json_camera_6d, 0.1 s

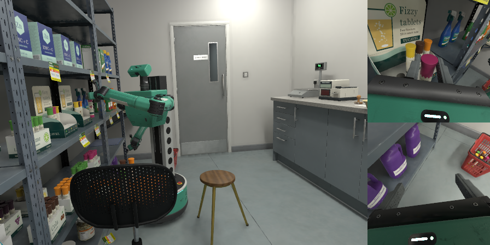R -522 270 2373, -31 45 84, 75 -42 51, 110. L -672 -177 1673, -73 7 69, 67 -16 72, 33. Base. Camera 1170, -5 -98 -17
{"right": {"position": [-0.522, 0.270, 2.373], "rotation": [-0.579, -0.789, 0.204, 0.752, -0.421, 0.507], "gripper": 0.110}, "left": {"position": [-0.672, -0.177, 1.673], "rotation": [-0.160, -0.985, -0.071, 0.670, -0.161, 0.725], "gripper": 0.033}, "base": [0.000, 0.000, 0.000]}

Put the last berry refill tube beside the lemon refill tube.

{"right": {"position": [-0.522, 0.270, 2.373], "rotation": [-0.580, -0.788, 0.205, 0.752, -0.421, 0.507], "gripper": 0.110}, "left": {"position": [-0.717, -0.175, 1.668], "rotation": [-0.159, -0.985, -0.072, 0.666, -0.161, 0.728], "gripper": 0.028}, "base": [0.000, 0.000, 0.000]}
